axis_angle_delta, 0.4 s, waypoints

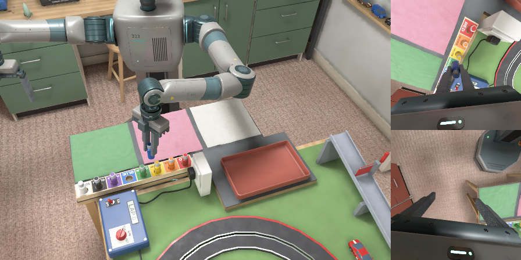R 449 -502 232, 0 0 -100, 0 100 0, 128. L 649 16 156, 9 -9 -99, 66 75 0, 24. Camera 1424 136 1130, -66 4 -75, 4 100 1

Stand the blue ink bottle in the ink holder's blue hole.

right position: 0.0 0.0 0.0; rotation: -0.19 -0.98 -0.01 0.1
left position: 3.0 -7.4 -0.6; rotation: -0.63 -0.53 -0.57 0.8; gripper: 2.1
